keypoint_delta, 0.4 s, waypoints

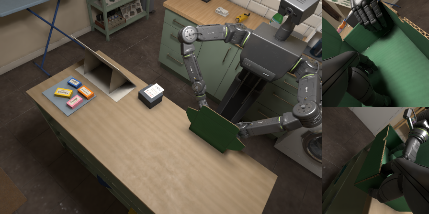R 385 1045 727, -10 99 -9, 66 0 -75, 18, tips 13 33 103, 18 63 105, 3 65 105, -11 67 102, -23 65 92. L 463 1064 575, -3 100 -4, 89 1 -45, 58, tips 12 -3 104, 17 -73 105, 3 -74 105, -11 -75 102, -24 -77 91. Base. Camera 1918, 9 81 58, 99 -12 0

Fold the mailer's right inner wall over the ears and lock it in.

R501499498510501488490501511t505530481i499484496m500494498r501496500l501499500 L500509499499498502507500498t500498500i500499501m500499500r500500500l500500500
